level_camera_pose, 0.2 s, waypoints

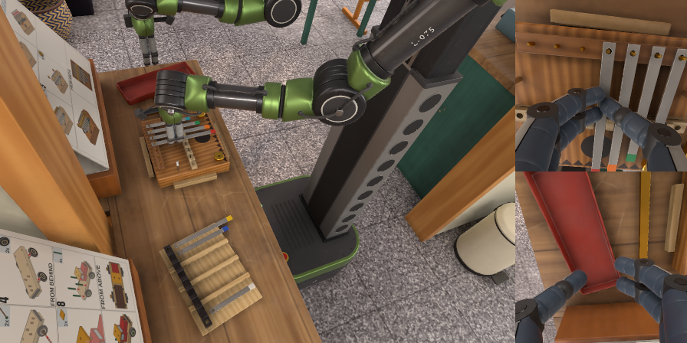R -246 662 871, 1 100 0, 38 0 -93, 28, tips 0 -23 145, 12 22 147, -12 22 147. L -146 736 630, 0 100 0, -38 0 93, 0, tips 0 8 145, 12 -5 146, -12 -5 147. Base. Camera 808, 10 81 58, 99 -12 0
R438665468501600500538500407028t500500500i500500500m500500500 L463684408500600500462500593000t500500500i500500500m500500500 B500500500

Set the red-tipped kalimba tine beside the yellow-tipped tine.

R438666468501600500539500408029m500501500 L463681407500600500462500593000t500490496i500506497m500507497
